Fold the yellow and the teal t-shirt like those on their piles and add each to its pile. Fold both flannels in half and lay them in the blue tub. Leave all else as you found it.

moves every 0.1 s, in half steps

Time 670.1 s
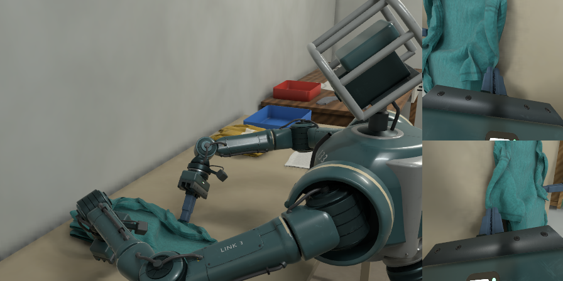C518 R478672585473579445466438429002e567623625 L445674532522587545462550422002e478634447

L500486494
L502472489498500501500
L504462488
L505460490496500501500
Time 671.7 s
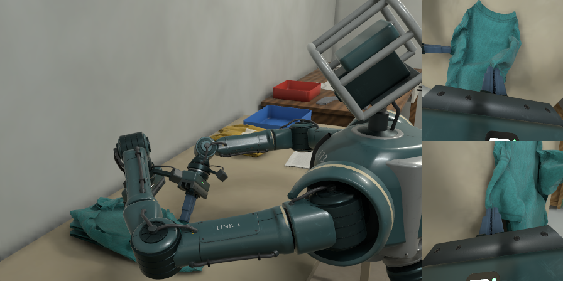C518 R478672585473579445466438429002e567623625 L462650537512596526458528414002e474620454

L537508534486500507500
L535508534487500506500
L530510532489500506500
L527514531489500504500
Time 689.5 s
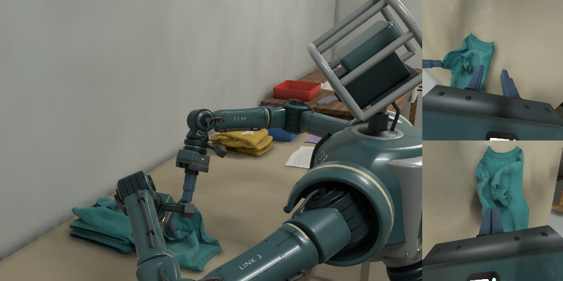C518 R480652574482591463460459418002e559607623 L473652512524583550464556425037e486629418

R497488478507500496500
R494486470511500494500
R493490468513500494500
R493492467513500495500
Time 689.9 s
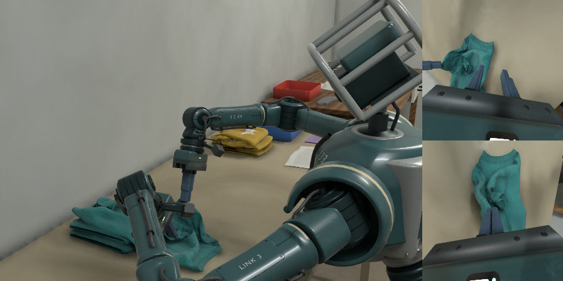C518 R479649568486594470459466415002e553604618 L473652512524583550464556425037e486629418

R491494463515500495500
R491498461514500493500
R490504459513500494500e461480461
R490510459513500494500
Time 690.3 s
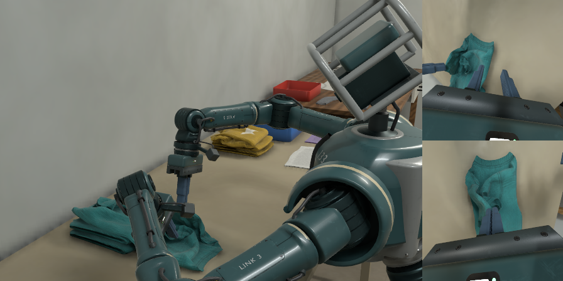C518 R477649560490597479458477412002e545600611 L473652512524583550464556425037e486629418

R490514459513500495500
R489520462513500494500
R489520462513500494500
R490522463511500496500
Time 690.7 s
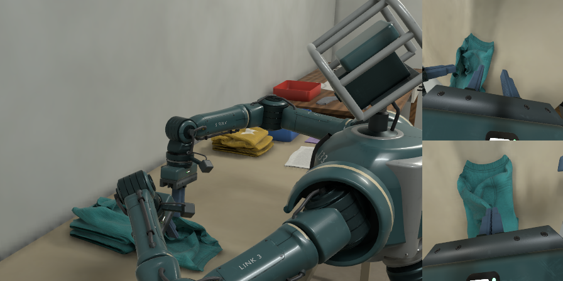C518 R475653551495599489457488411002e538599601 L473652512524583550464556425037e486629418

R491522467509500497500
R490524470507500496500
R490526472505500496500
R492526477506500498500
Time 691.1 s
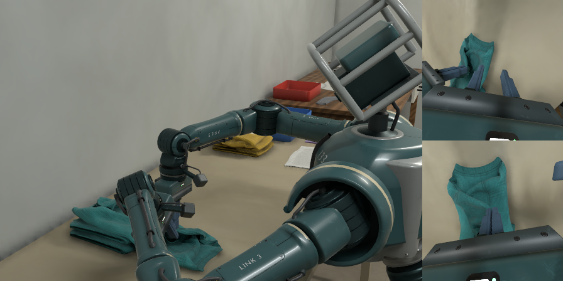C518 R472658544498600494457494410002e533600593 L473652512524583550464556425037e486629418

R493522481
R496514489502500499500
hold
hold
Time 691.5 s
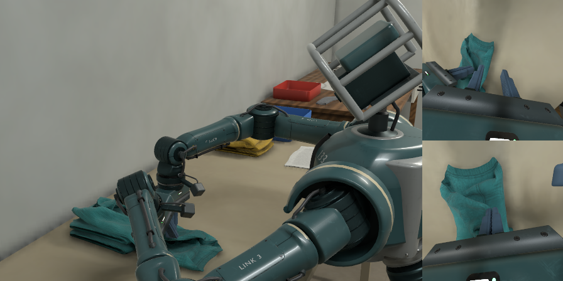C518 R471661542498600496457496410002e531601590 L473652512524583550464556425037e486629418

hold
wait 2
R499500496498500501500
R499500490495500504500
R498502488493500504500
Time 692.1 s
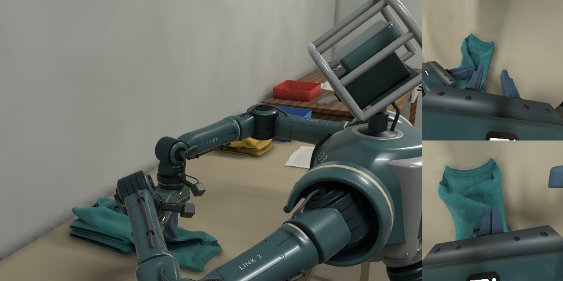C518 R471661540497600494457493410002e531602590 L473652512524583550464556425037e486629418

R497502486491500505500
R497504486489500504500
R497504486489500504500
R497504486489500506500
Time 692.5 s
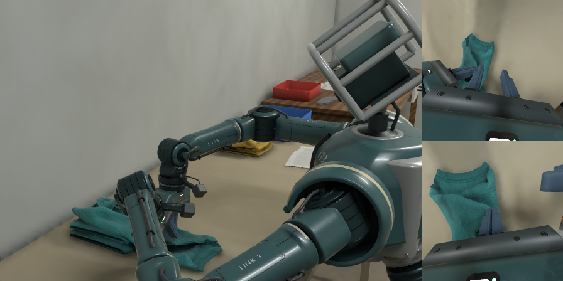C518 R471662538493599486457485411002e532604592 L473652512524583550464556425037e486629418

R497504486489500506500
R498506488489500506500
R498506488489500506500
R498506488489500506500
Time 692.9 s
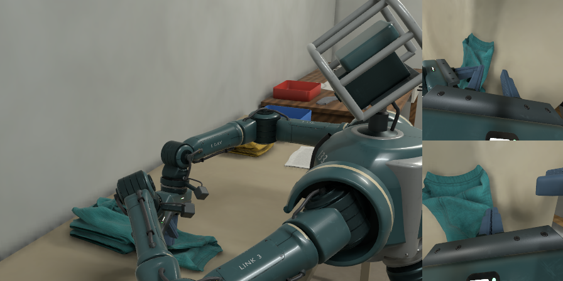C518 R470663535489597479458476412002e533606595 L473652512524583550464556425037e486629418

R501506489489500504500
R499504492491500503500
hold
hold
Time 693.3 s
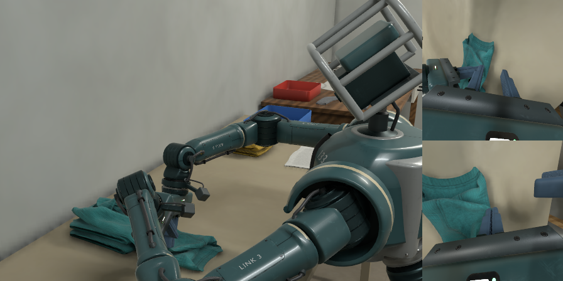C518 R470664534487596474459471414002e534608596 L473652512524583550464556425037e486629418

hold
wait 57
R501504504
R503506508
R503508509
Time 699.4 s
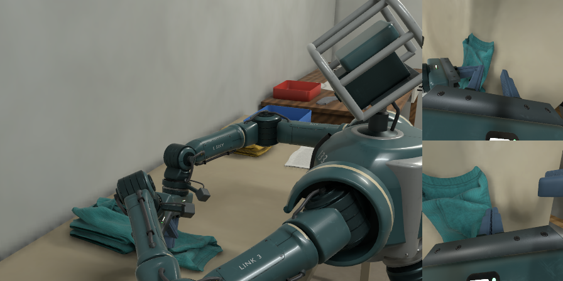C518 R470665535487596474459471414002e534608597 L473652512524583550464556425037e486629418

R503506509
R503506509
R503506509
R503506508
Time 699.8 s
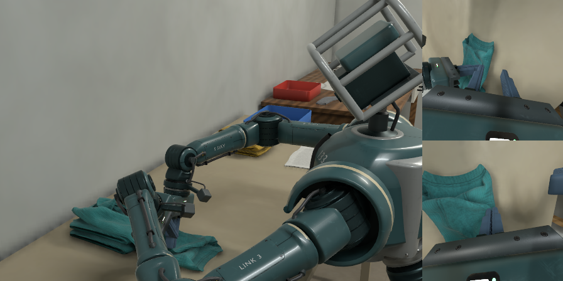C518 R471666537487596474459471414002e535609599 L473652512524583550464556425037e486629418

hold
hold
hold
R500500500500502500522
hold
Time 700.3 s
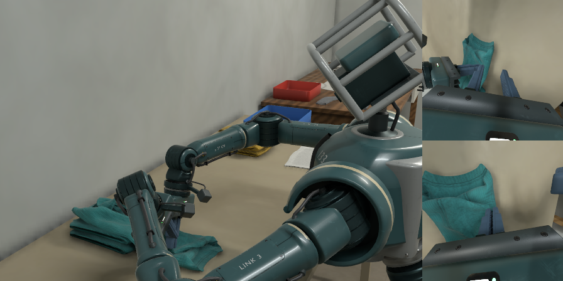C518 R471666537487596474458471414008e535609599 L473652512524583550464556425037e486629418

R500500500500500500500
hold
hold
hold
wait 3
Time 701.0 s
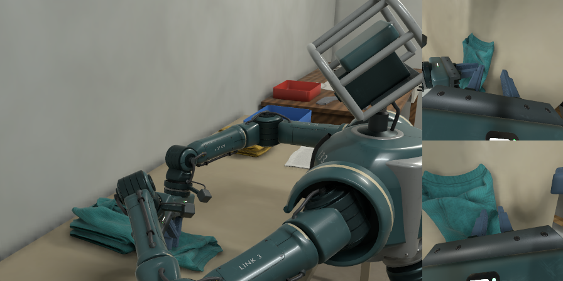C518 R471666537487596474458471414024e535609599 L473652512524583550464556425037e486629418

R502486499
R503468501498500501503
R504456507496500501500
R508456512496500501500
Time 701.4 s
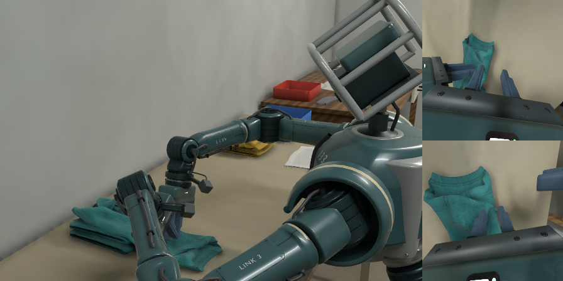C518 R472659538487595472458469414027e536607600 L473652512524583550464556425037e486629418

R517460518494500502500
R526464527494500502504
R536468536493500504500
R544474542493500504500
